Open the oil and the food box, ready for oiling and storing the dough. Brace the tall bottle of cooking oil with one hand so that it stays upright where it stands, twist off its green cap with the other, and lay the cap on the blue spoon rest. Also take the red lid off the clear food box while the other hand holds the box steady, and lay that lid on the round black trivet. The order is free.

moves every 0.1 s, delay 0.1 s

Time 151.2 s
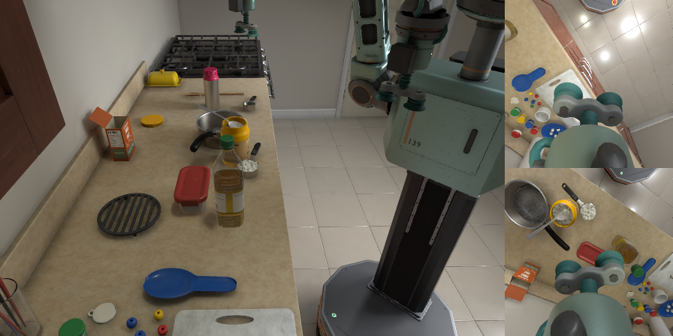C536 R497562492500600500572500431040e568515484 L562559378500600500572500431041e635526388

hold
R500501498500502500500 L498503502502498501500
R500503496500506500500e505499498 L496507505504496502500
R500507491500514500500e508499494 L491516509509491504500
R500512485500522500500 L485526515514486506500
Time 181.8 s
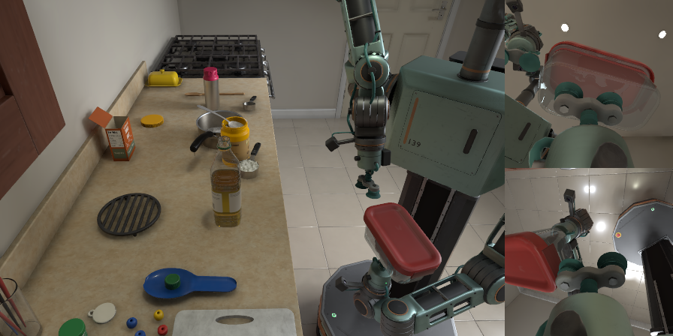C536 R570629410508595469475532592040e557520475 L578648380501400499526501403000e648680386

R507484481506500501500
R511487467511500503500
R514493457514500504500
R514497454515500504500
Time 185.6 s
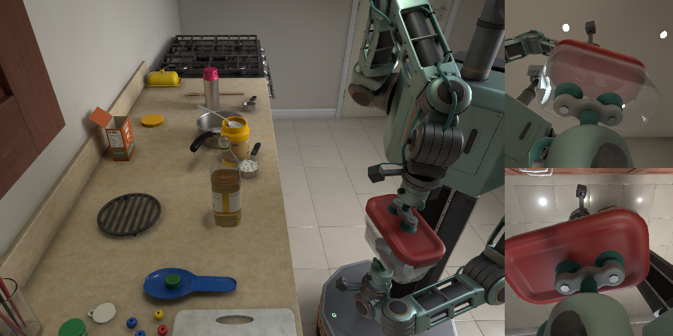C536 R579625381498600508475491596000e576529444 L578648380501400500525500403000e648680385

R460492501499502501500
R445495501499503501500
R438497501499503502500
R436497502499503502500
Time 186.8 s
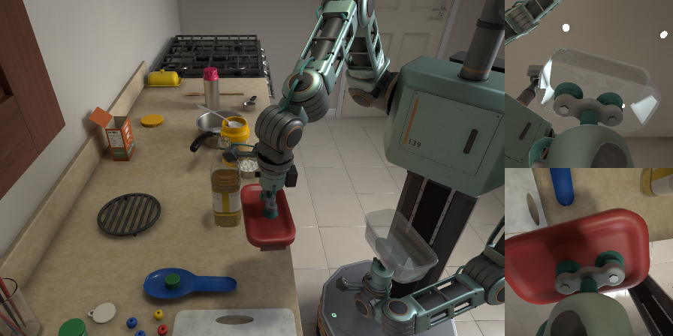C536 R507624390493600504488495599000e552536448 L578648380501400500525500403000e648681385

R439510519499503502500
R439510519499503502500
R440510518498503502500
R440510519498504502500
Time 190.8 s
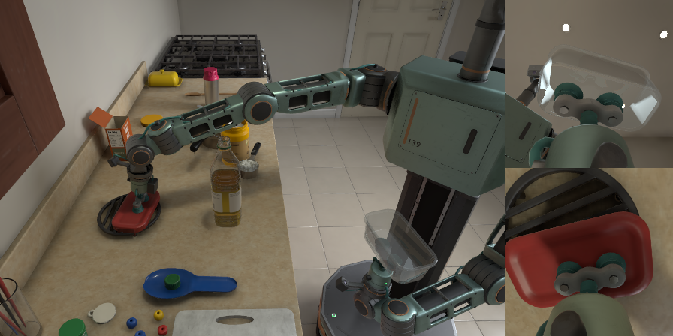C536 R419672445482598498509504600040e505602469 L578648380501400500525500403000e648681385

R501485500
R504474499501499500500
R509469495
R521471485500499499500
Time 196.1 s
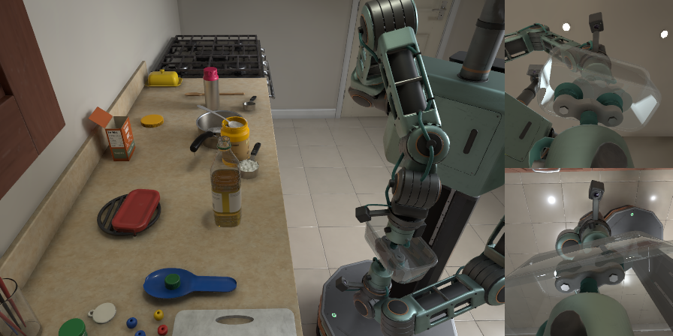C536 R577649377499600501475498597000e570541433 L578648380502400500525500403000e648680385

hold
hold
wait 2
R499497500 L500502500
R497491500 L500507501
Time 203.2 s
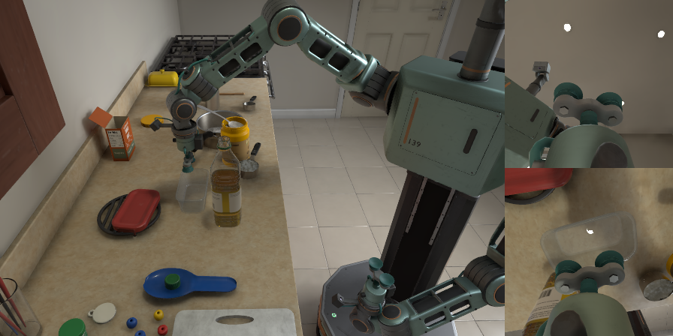C536 R455647460500600500498500600040e521549471 L578665381501400500525501403041e649680384

hold
hold
hold
hold
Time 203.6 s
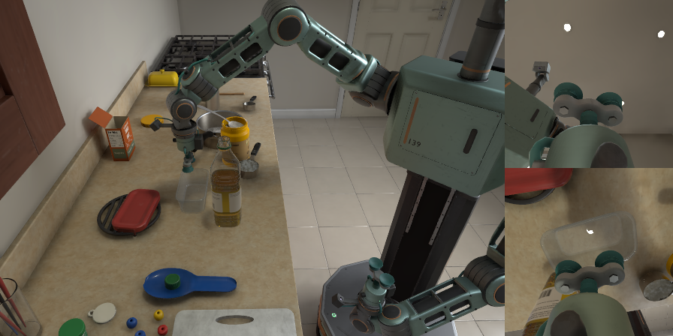C536 R455647460500600500498500600040e521549471 L578665381501400500525501403041e649680384

hold
hold
hold
hold
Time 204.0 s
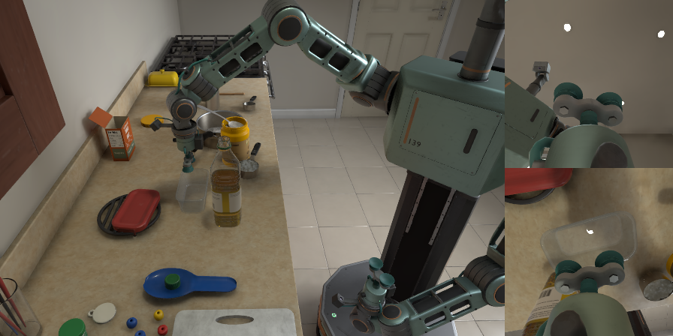C536 R455647460500600500499500600040e521549471 L578665381501400500525501403041e649680384

done
